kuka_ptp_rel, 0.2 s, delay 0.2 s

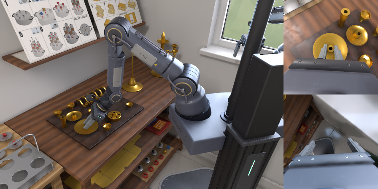R joints -9 -17 -5 130 -30 56 26, 306 -271 305, 26 -5 -97, -17 -99 0, 110. L joints 56 39 -8 116 -146 36 -12, 222 629 36, 2 65 -76, 100 -4 0, 23. Torso joints 541. Base. Camera -704 604 799, 81 -23 -54, -25 -97 3

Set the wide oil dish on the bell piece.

L: PTP_REL {A1 -5.02, A2 -3.56, A3 -1.30, A4 2.05, A5 6.62, A6 -0.64, A7 -4.00}
L: GRIP(0.4)
